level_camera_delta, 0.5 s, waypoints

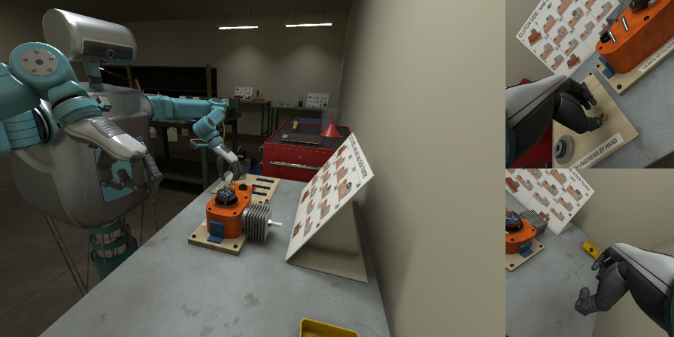R -209 197 357, 0 100 0, 95 0 -30, 27, tips 16 18 106, 16 76 108, 6 43 74. L -87 372 824, 0 100 0, -95 0 30, 27, tips 15 -26 124, 24 -68 125, 6 -68 125. Base. Camera 430, 1 37 93, 100 -3 0

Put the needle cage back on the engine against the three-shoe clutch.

R500500500500500500499t500500501i500500500m500500499 L500536500500500500501t500500500i500500499m500500500 B500500500
